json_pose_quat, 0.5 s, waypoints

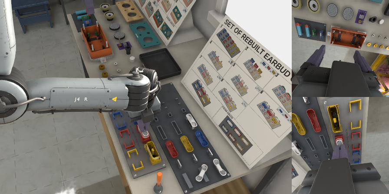R 266 -301 818, 0 0 -100, -100 0 0, 5. L 240 270 945, 0 0 -100, 0 -100 0, 94. Base. Camera 87 -785 1552, 24 61 -75, 93 -36 0
{"right": {"position": [0.266, -0.301, 0.818], "rotation": [0.001, 0.708, -0.706, 0.002], "gripper": 0.005}, "left": {"position": [0.240, 0.270, 0.945], "rotation": [0.000, 1.000, 0.000, 0.000], "gripper": 0.094}, "base": [0.000, 0.000, 0.000]}

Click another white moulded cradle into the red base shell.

{"right": {"position": [0.266, -0.301, 0.812], "gripper": 0.008}}
